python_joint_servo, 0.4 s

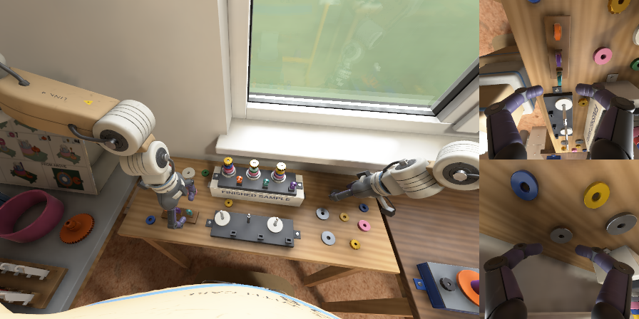R joints 81 52 -107 103 -42 -17 9, 438 -279 28, 33 23 -91, -56 83 0, 48, tips 0 -33 130, 0 32 131. L joints 96 31 -117 122 -59 -9 -7, 301 183 61, -1 -14 -99, 100 -6 0, 48, tips 0 33 130, 0 -32 131. Torso joints 465. Base. Camera 99 9 587, 61 8 -79, 12 -99 0
right.servo_j([1.414, 0.908, -1.873, 1.800, -0.731, -0.304, 0.155])
right.gripper.move(0.048)
right.move_thumb(0.000, -0.033, 0.130)
right.move_index(0.000, 0.032, 0.131)
left.servo_j([1.679, 0.544, -2.040, 2.130, -1.022, -0.151, -0.114])
left.gripper.move(0.048)
left.move_thumb(0.000, 0.033, 0.130)
left.move_index(0.000, -0.032, 0.131)
torso.move(0.465)
base.move(0.000, 0.000, 0.000)

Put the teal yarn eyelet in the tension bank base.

right.servo_j([1.415, 0.882, -1.926, 1.777, -0.677, -0.308, 0.154])
right.gripper.move(0.041)
right.move_thumb(0.000, -0.031, 0.130)
right.move_index(0.000, 0.029, 0.130)
left.servo_j([1.651, 0.525, -2.051, 2.113, -1.016, -0.185, -0.117])
left.gripper.move(0.024)
left.move_thumb(0.000, 0.022, 0.130)
left.move_index(0.000, -0.018, 0.130)
torso.move(0.462)
